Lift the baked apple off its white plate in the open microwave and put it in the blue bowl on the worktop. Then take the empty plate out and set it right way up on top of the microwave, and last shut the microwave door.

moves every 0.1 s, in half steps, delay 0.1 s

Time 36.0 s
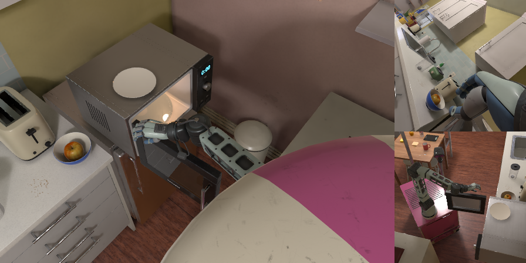C553 R455720405442579521419441499026t513520605i517559605m504559605r489559602l477561591e565687317

R515540470500498488500
R515536480500500490500
R510520488
hold
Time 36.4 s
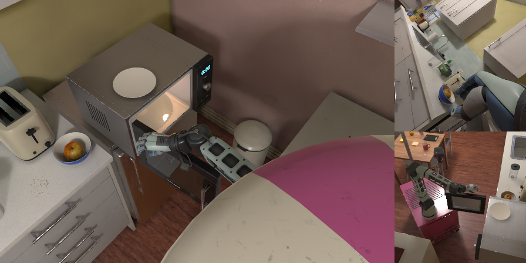C553 R458728400449583521414448498026t513520605i517559605m504559605r489559602l477561591e567687312

hold
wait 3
R498500498
hold
hold
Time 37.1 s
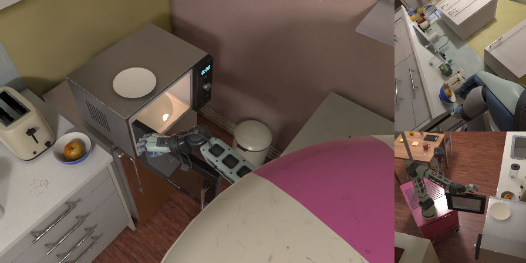C553 R458729399449584521414448498026t513520605i517559605m504559605r489559602l477561591e567687311

hold
R508498510
R519498519
R530498515
R540498503500502498500
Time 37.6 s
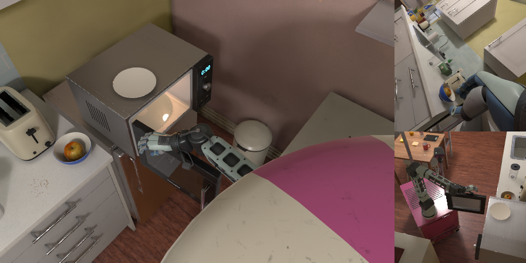C553 R460729402449584521414448498026t513520605i517559605m504559605r489559602l477561591e567687312

R550498493500504498500
R556498494500506500500
R539496521500510504500
R517498552500514506500
